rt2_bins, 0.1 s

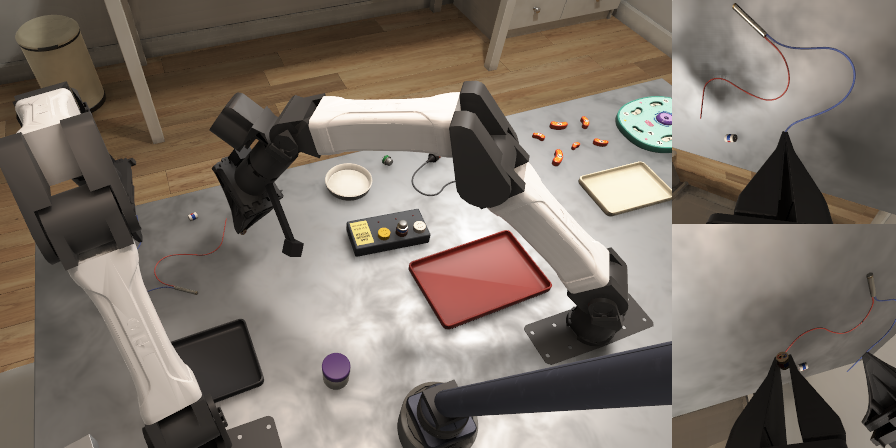R 401 164 43, 33 44 -84, -42 86 29, 11. L 436 332 47, 4 -27 -96, 14 95 -26, 0. Camera -174 213 719, 60 -23 -77, -34 -94 1

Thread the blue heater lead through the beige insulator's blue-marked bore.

0 132 131 128 135 131 117 229 123 121 129 121 129 125 255
